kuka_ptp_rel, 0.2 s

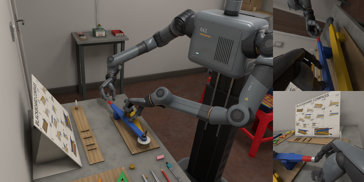R joints -27 53 9 85 125 -51 -29, 367 -449 55, 11 76 -64, 99 -14 0, 11, tips 17 28 123, 25 67 124, 6 43 74, -13 40 66. L joints 27 9 -80 86 -18 -37 12, 417 -225 78, 62 -9 -78, -4 99 -14, 17, tips 16 -25 124, 26 -74 126, 6 -43 75, -13 -40 66. Torso joints 753. Camera 1057 527 791, -59 -64 -49, -76 65 6

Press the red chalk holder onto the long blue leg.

R: PTP_REL {A1 1.08, A2 -0.20, A3 0.56, A4 -2.59, A5 0.26, A6 -1.97, A7 -1.01}
R: GRIP(5.3)
R: SET_middle({middle_x 0.0, middle_y 0.0, middle_z -1.0})
R: SET_ring({ring_x 0.0, ring_y 0.0, ring_z -1.0})
L: PTP_REL {A1 0.05, A2 -0.26, A3 -0.07, A4 -0.22, A5 -0.01, A6 -0.14, A7 -0.01}
L: GRIP(17.5)
L: SET_thumb({thumb_x 0.9, thumb_y -0.2, thumb_z 0.1})
L: SET_index({index_x 0.0, index_y 2.2, index_z -0.4})
